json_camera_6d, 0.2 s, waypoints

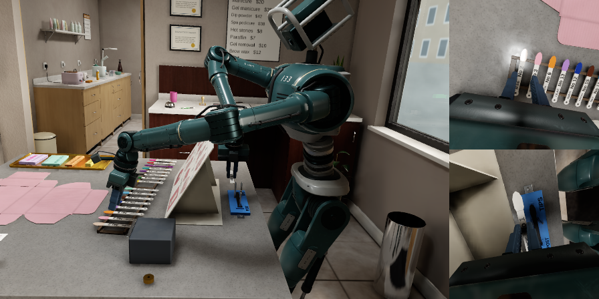R 26 94 1282, -5 89 45, 100 3 5, 12. L -336 166 1041, -32 90 28, 5 -28 96, 28. Base. Camera 547, 5 -96 -28
{"right": {"position": [0.026, 0.094, 1.282], "rotation": [-0.029, -0.452, 0.891, 0.998, 0.033, 0.049], "gripper": 0.012}, "left": {"position": [-0.336, 0.166, 1.041], "rotation": [-0.946, -0.321, -0.046, 0.049, -0.282, 0.958], "gripper": 0.028}, "base": [0.000, 0.000, 0.000]}

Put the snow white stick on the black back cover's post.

{"right": {"position": [0.025, 0.098, 1.283], "rotation": [-0.029, -0.452, 0.892, 0.998, 0.033, 0.050], "gripper": 0.000}, "left": {"position": [-0.336, 0.165, 1.041], "rotation": [-0.946, -0.321, -0.046, 0.049, -0.281, 0.958], "gripper": 0.028}, "base": [0.000, 0.000, 0.000]}
